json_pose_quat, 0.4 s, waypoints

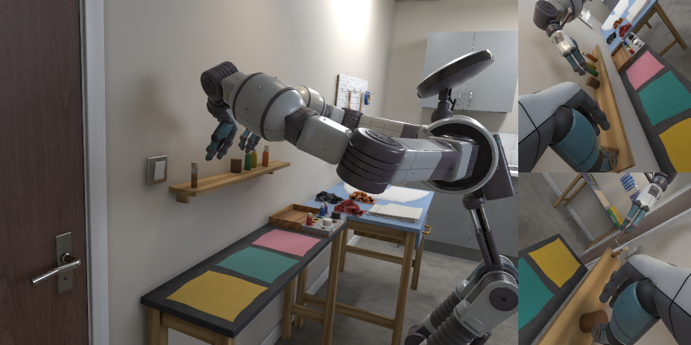R 777 162 1237, 36 3 -93, -8 100 0, 38, tips 21 29 153, 30 87 155, 6 87 155. L 706 518 1255, 36 6 -93, -17 99 0, 38, tips 21 -28 154, 30 -87 155, 6 -87 155. Base. Camera 51 1520 1437, 44 -88 -19, -89 -46 6
{"right": {"position": [0.777, 0.162, 1.237], "rotation": [0.186, -0.042, 0.982, 0.008], "gripper": 0.038, "thumb": [0.021, 0.029, 0.153], "index": [0.030, 0.087, 0.155], "middle": [0.006, 0.087, 0.155]}, "left": {"position": [0.706, 0.518, 1.255], "rotation": [0.186, -0.081, 0.979, 0.016], "gripper": 0.038, "thumb": [0.021, -0.028, 0.154], "index": [0.030, -0.087, 0.155], "middle": [0.006, -0.087, 0.155]}, "base": [0.000, 0.000, 0.000]}

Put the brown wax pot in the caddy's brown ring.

{"right": {"position": [0.806, 0.181, 1.235], "rotation": [0.191, -0.055, 0.980, 0.009], "thumb": [0.022, 0.029, 0.153], "middle": [0.006, 0.088, 0.155]}, "left": {"position": [0.706, 0.518, 1.256], "rotation": [0.186, -0.081, 0.979, 0.015]}}
